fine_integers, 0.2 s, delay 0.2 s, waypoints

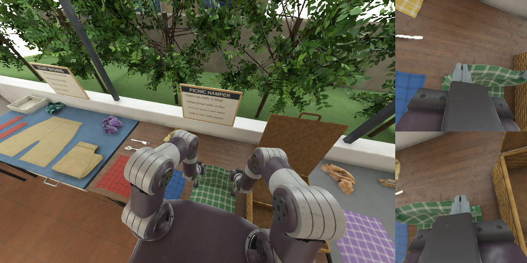R 441 -115 133, 64 11 -76, 4 -99 -11, 3. L 432 101 132, 63 -15 -76, -6 -99 15, 3. Base. Head 15 48. Camera 19 20 954, 64 17 -74, 26 -97 0
44104,-11539,13272,-28422,19,-10261,283,43175,10118,13173,28057,-76,10010,287,0,0,0,2618,8389

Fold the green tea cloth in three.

41672,-11794,11744,-27866,27,-11346,590,40708,10232,11578,27444,-87,11126,583,7,1,0,2615,8389
